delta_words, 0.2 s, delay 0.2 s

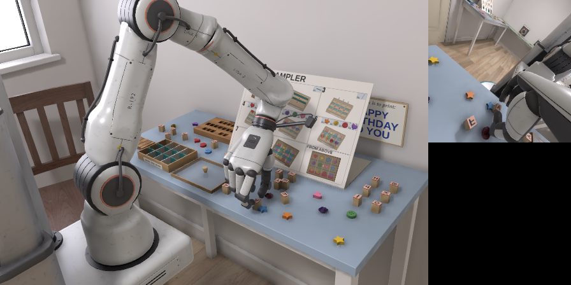R 60 602 874, -3 100 -3, -60 -4 -80, 15, tips 24 41 155, 25 93 157, 9 62 105, -14 58 93, -30 56 84. Base. Camera 623, -4 43 90, 100 8 0

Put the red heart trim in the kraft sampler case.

R down 10 near 1 tipaway 0 close 1t500500500i500500500m500500500r500500500l500499499 B500500500
